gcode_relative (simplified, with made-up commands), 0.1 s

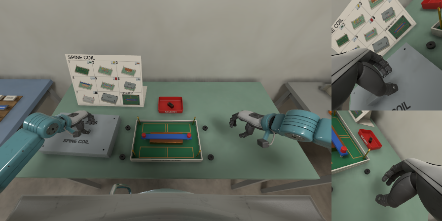R 375 -307 162, 0 0 -100, 94 34 0, 36, tips 15 21 124, 24 72 125, 6 72 126. L 419 369 105, 0 0 -100, -100 5 0, 35, tips 15 -22 125, 23 -72 126, 7 -72 125. Base. Head 0 53. Camera 101 0 667, 60 0 -80, 0 -100 0

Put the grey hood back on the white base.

T1 G91 G1 X0.0 Y0.0 Z0.0 A0.1 B-0.2 C0.1 S36.1
T2 G91 G1 X1.8 Y17.6 Z0.3 A-0.2 B0.0 C0.6 S35.3
